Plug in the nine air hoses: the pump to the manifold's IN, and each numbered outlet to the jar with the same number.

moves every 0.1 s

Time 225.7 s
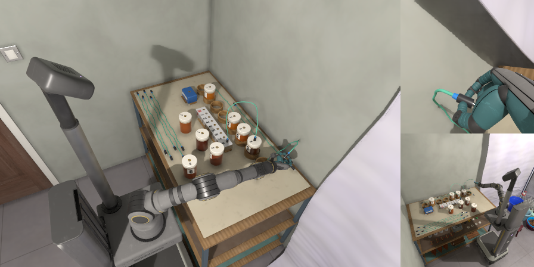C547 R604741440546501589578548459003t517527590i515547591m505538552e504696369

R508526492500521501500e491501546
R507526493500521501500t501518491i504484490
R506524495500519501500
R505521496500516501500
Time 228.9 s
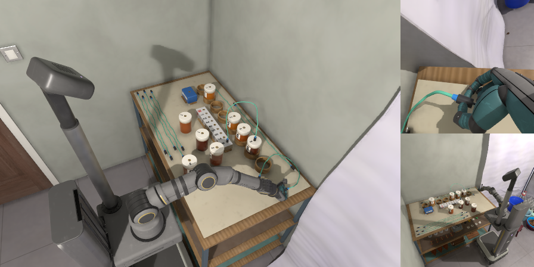C547 R607784418554540574529574439003t515527590i516547592m505538552e502711389

R485514491498494517500i501492495
R486512492499494515500
R488511492500495513500t501509496
R492507494500496510500
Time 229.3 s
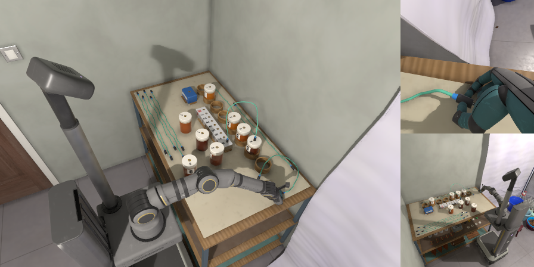C547 R602789415541550577520577440004t517527590i516548592m505538552e504713387

R494506496500497508500
hold
R498501499
Ri501491495
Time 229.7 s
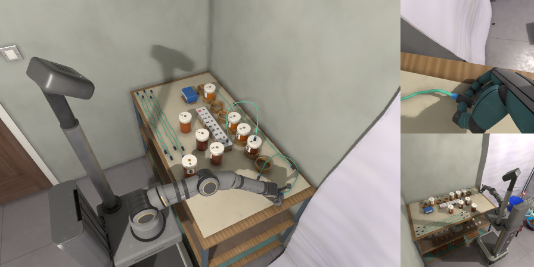C547 R600790414537552577517578440004t517527590i516547592m505538552e504715385

Rt501512495i502489494
Rt501513494i503488493
Rt501516492i503486491
R500501500498500499500t502518490i504484489
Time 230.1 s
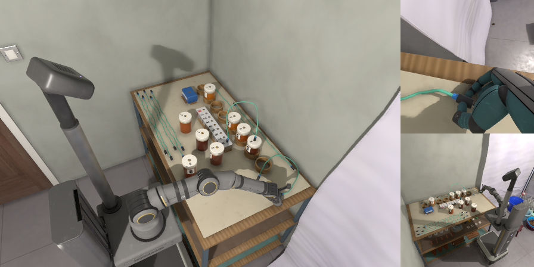C547 R600790414537552577517578439003t516527590i515547592m505538552e504715385

R500501500496501498500
R500501500491501497500
R499501500488501497500t501518490
R494501500486498498500
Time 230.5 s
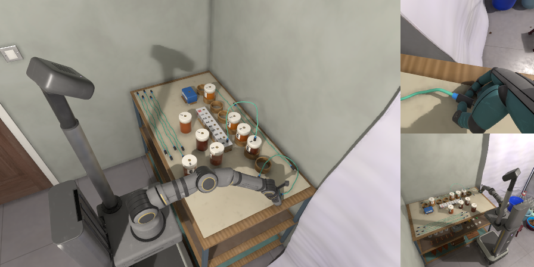C547 R600790414539559571519570431003t517527590i515547592m505538552e503715389

R487500500487494500500t500516491i503485490
R480500499489490504500t500512494i502489493
R475500499492487507500
R473501499494485509500t501514493i502487492
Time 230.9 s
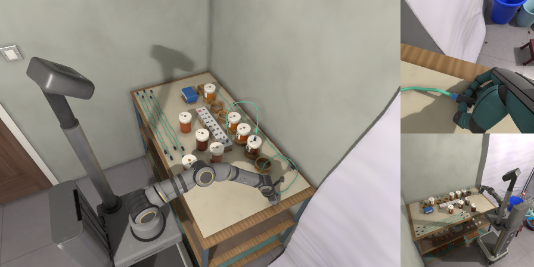C547 R593791414528569567524562426003t516527590i517547592m505538552e500711393

R471501499495485510500t502516492i502485490
R472501499494485510500t502517490i502484488
R471501498494485510500t502518490i503483488
R469502497495486509500i504484489
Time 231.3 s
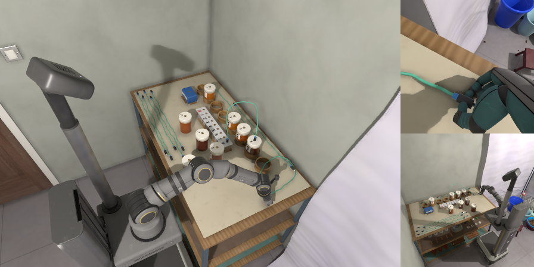C547 R583791413508576565531560426003t516527590i516547591m505538552e499706393

R466502496496489507500
R464502494498493505500
R462502493
R462502491501499501500
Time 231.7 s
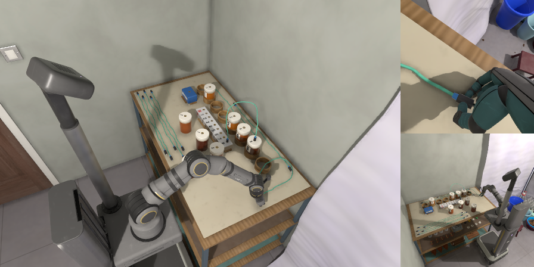C547 R570791411499577563535560428003t516527590i516547591m505538552e495697394

R463502491501500500500
R466502491501500499500
R471502493
R478502494
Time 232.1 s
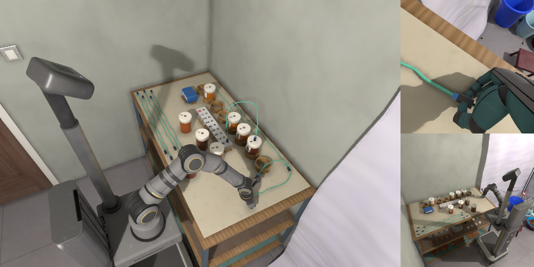C547 R559791408500577564536560428003t516527590i516547591m505538552e490688394

R485502496501500501500
R491502498
hold
hold
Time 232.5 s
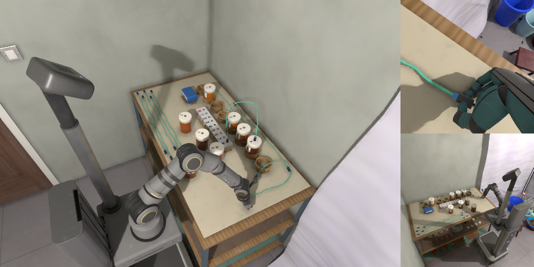C547 R556791408499577564536560429003t516527590i516547591m505538552e489685393

hold
hold
R500502499
hold
hold
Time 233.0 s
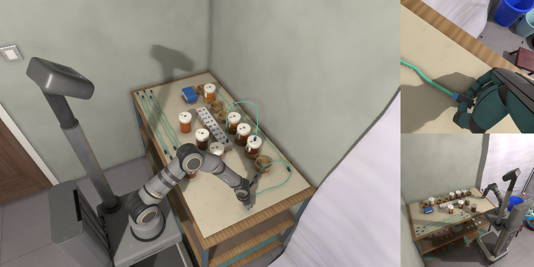C547 R556791408499577564536560429003t516527590i516547591m505538552e489685393

R495503498501500500500
R490503498501498499500
R482503496502495498500
R476504496503492498500
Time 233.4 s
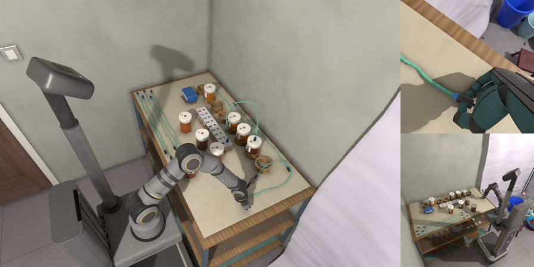C547 R553791407498576565540560431003t516527590i516546591m505538552e488683391

R471504495504490498500
R467505495504489498500
R465506494504488498500
R465507492505488498500
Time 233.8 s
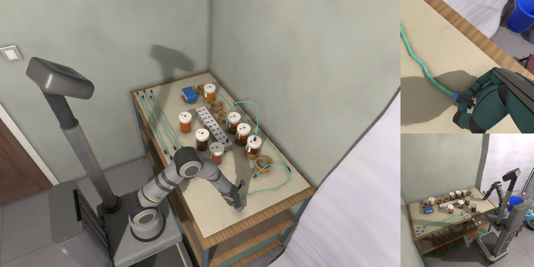C547 R542792405493574567552560439003t516526590i516546591m505538552e488677382

R466508490505488499500
R467508489505490499500
R470509490504491500500
R474509491504493501500
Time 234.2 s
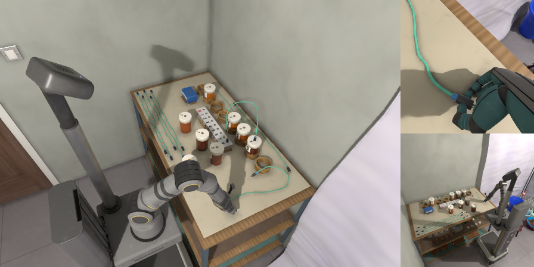C547 R533792402487572568562560449004t516525591i516545591m505538552e489674365

R479509494504495502500
R483509496503497502500
R488509498503499503500
hold
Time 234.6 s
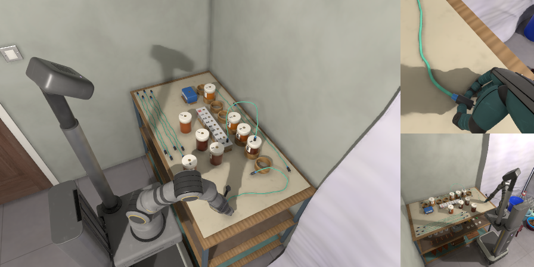C547 R530792400484571569565560453004t516525591i516545591m505538552e489675357

hold
R493509500
hold
hold
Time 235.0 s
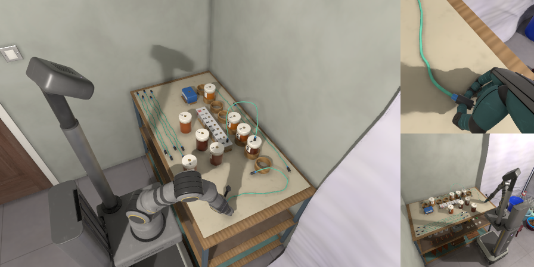C547 R530792400484570569565560454004t516525591i516545591m505538552e489675356

hold
hold
Rt501516492i502489493
Rt500506498i500496498
Rt500499500i500501500
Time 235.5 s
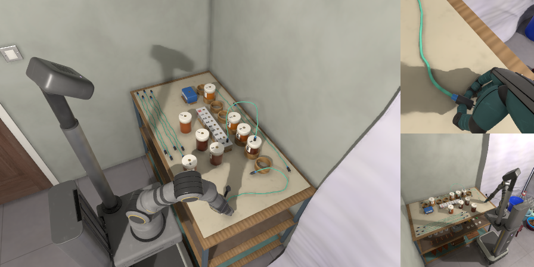C547 R529792400484570569565560454004t515525591i517545590m505538552e489675356

Ri500502500
Rt500499499i499503501
Rt500499498i499505501
Rt500496498i499510502m500500501
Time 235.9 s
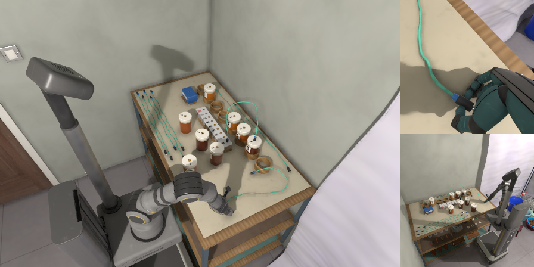C547 R529792400484570569565560454007t515522592i517544588m505538552e489675356

Rt498490498i497520503m500498504
Rt496485499i496530503m500498508
Rt498486503i495538503m500499507
Rt499493502i493540502m500500509
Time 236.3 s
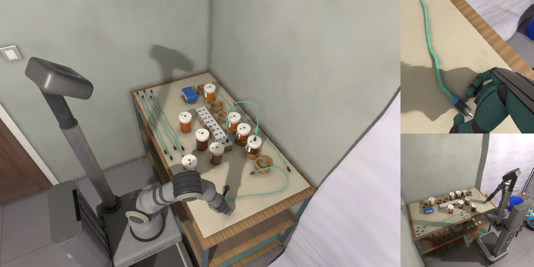C547 R528792401483570569565560454022t512509591i517551587m505536558e489674357

Rt500499501i492541501m500502508
Ri491540500m500501507
R503501499500500500500t500507498i488534500
Rt501506498i488533499m499501503
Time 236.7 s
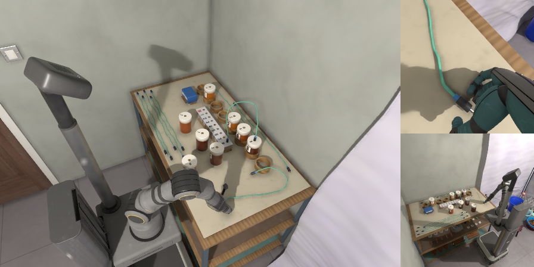C547 R527791402484571568567559454027t512508592i516559589m505537566e488674357

Ri488532498m500500499
Ri489527497m500500496
hold
hold
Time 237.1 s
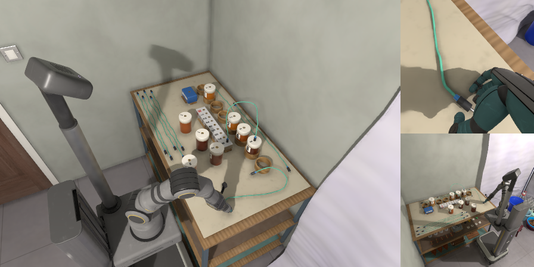C547 R527790403484572567568557455026t513513590i513567592m505537564e487673358

Ri490524497m500499499
hold
Ri490523497
hold
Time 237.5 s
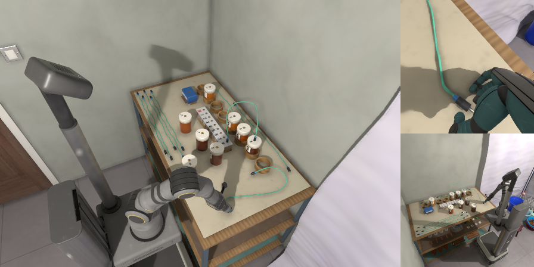C547 R527790403484572567568557455026t513513590i513567592m505536563e487673358

Ri491522497
hold
Ri491521497
hold
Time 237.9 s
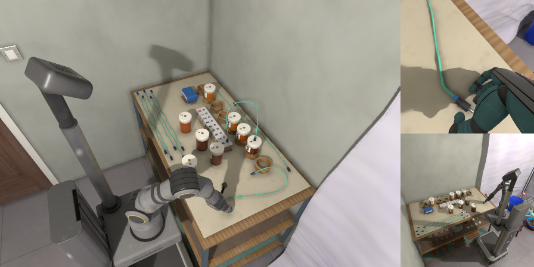C547 R527790403484572567568557454026t513513590i513567593m505536563e487673358

Ri491521497
hold
Ri491520497
hold
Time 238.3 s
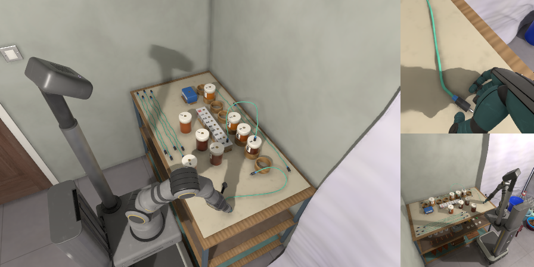C547 R527790403484572567568557454026t513513590i513566592m505536563e487673358

R504506495t500497501i491523496
R505502495
R506495494t499495501i490526495
R507486493i491525495
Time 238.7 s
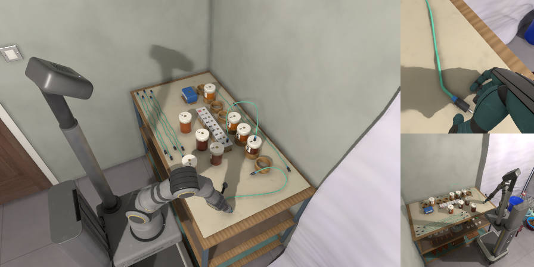C547 R527789402484572568568558454032t513510591i512573592m505536563e486672358

R506475495
R503462499i493509498
R500454502i499488503
R498453505i502480504
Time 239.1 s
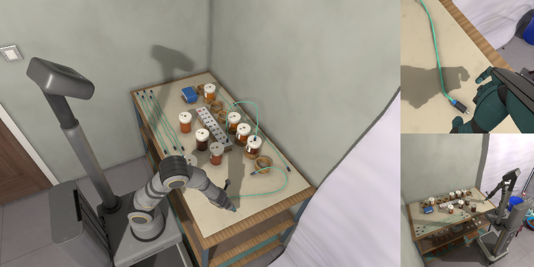C547 R528778401484571569566559454043t512508592i510591590m505536563e476664365

R499462504i502480502
R500477503i502488500
R501491501500500501500i501495500
hold
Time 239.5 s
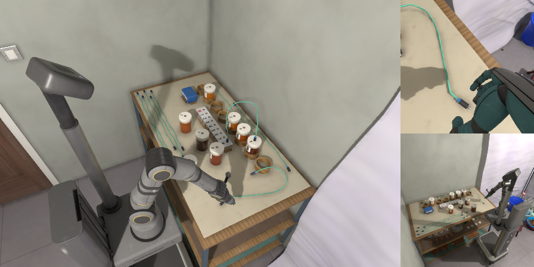C547 R528768402484571569566560454033t512508592i513571592m505536563e467660367

hold
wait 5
Rt500500501i500500501
Rt501498505i499504506
Rt502492511i499511511
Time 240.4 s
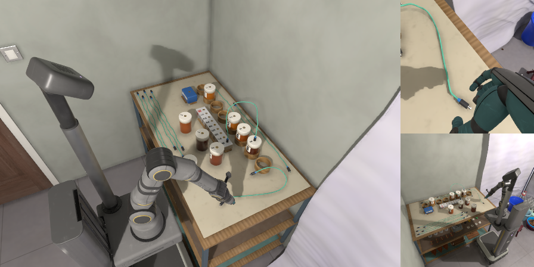C547 R528768402483571569566560454034t513507593i512572594m505536563e467660367

Rt502486511i500514510
Rt502484507i501510506
Rt499489502i501507501
hold
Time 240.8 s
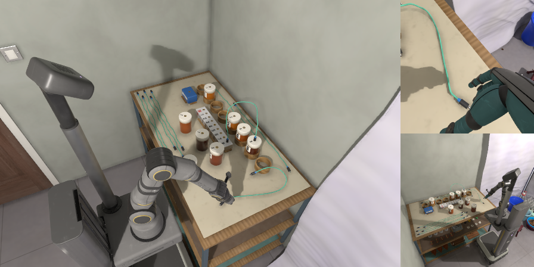C547 R528768402483571569566560454058t515491604i512587604m505536563e467660367

hold
hold
R500501501
R499503505500498503500
R497508511499495507500
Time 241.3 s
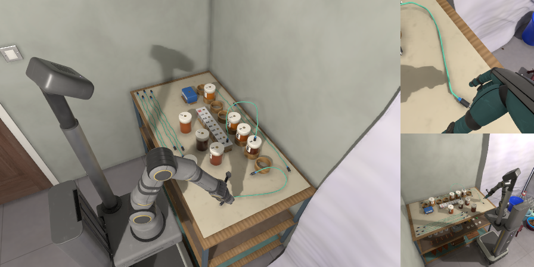C547 R527768403482570569565561455060t513490603i512589604m505536563e467661367

R495516518497491513500
R491525522493487518500
R487533521486484523500e534525535
R485538514477482525500e532533547
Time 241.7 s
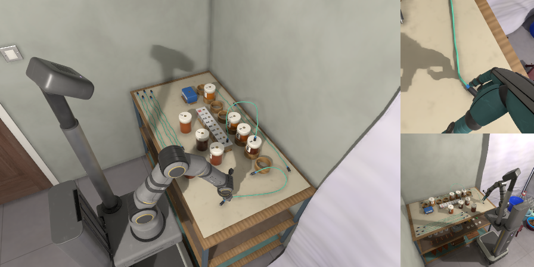C547 R523777410456570556557570458060t513490603i512589604m505536563e476666374

R486539504467482524500e526540558
R491536493457483519500
R499529487449483511500
R503522484445485503500i499509497
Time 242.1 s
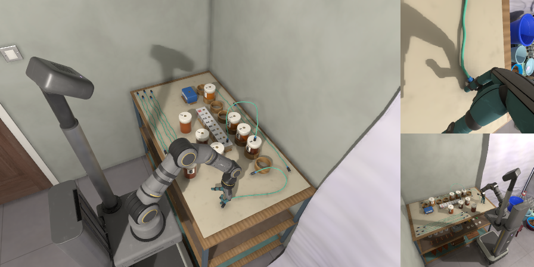C547 R521786407436576506556553436051t513490603i514570608m505536563e483679394

R508513488446486495500i498519495
R514501495452488488500i500527493
R517491503462488485500i503523492
R514486507473491486500i501507497
